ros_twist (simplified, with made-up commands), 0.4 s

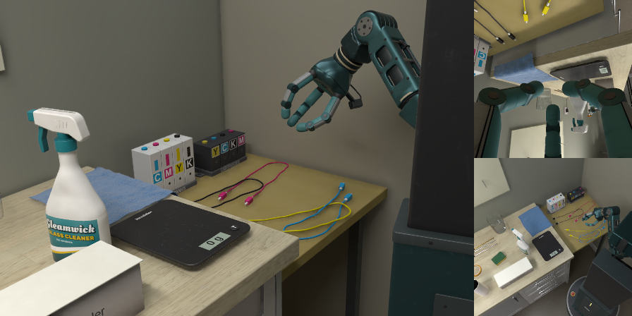R 238 378 260, -52 53 -67, -85 -37 37, 28, tips 0 -22 153, 19 11 152, -19 11 152. Base. Camera -833 44 607, 86 37 -36, 39 -92 -3

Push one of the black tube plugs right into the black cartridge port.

twist: {linear: {x: -0.001, y: 0.001, z: -0.001}, angular: {x: 0.00, y: 0.00, z: 0.00}}
gripper: {position: 0.028}
thumb: {thumb_x: 0.000, thumb_y: 0.000, thumb_z: 0.000}
index: {index_x: 0.000, index_y: 0.000, index_z: 0.000}
middle: {middle_x: 0.000, middle_y: 0.000, middle_z: 0.000}
cmd_vel: {linear: {x: 0.184, y: 0.021}, angular: {z: 0.591}}
